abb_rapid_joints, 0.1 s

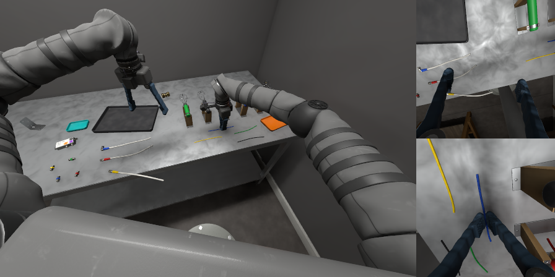R joints 82 0 -96 54 -129 101 -90, 629 15 13, 4 -10 -99, 91 40 0, 2. L joints 98 59 -85 106 140 -124 91, 493 320 209, 0 0 -100, 0 -100 0, 124. Camera 94 12 571, 62 10 -78, 16 -99 0
T_ROB_R: MoveAbsJ [82.5,0.0,-95.8,54.0,-129.3,101.2,-89.9], vmax, fine, tool0;
T_ROB_R: g_MoveTo 2.2;
T_ROB_L: MoveAbsJ [97.9,59.5,-85.4,106.4,140.5,-124.1,91.1], vmax, fine, tool0;
T_ROB_L: g_MoveTo 124.0;

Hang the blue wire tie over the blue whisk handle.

T_ROB_R: MoveAbsJ [82.0,-0.2,-95.9,53.5,-129.4,100.8,-89.8], vmax, fine, tool0;
T_ROB_R: g_MoveTo 0.8;
T_ROB_L: MoveAbsJ [97.8,59.5,-85.3,106.3,140.4,-124.1,91.0], vmax, fine, tool0;
